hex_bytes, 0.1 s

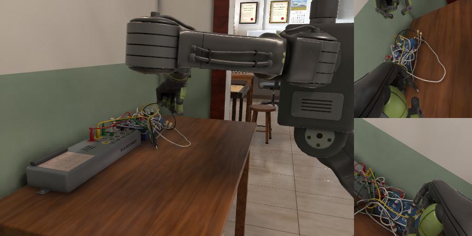R -15 139 1126, -32 92 -21, -95 -31 8, 17, tips 16 24 107, 17 67 108, 6 44 75, -10 40 66, -21 39 59. L -4 208 907, 0 100 -1, 35 -1 -94, 13, tips 17 -27 106, 18 -67 108, 7 -44 74, -10 -40 66, -21 -39 60. Base. Camera 333, 0 23 97, 100 -1 0

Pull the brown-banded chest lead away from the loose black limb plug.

7DA77B7557598BD8A4DDA80B8187F38127D67E28017F67EF8007FF7F180080080087178B8EE8048008D6DD0800800800800800800800800800800800800800800800800800800
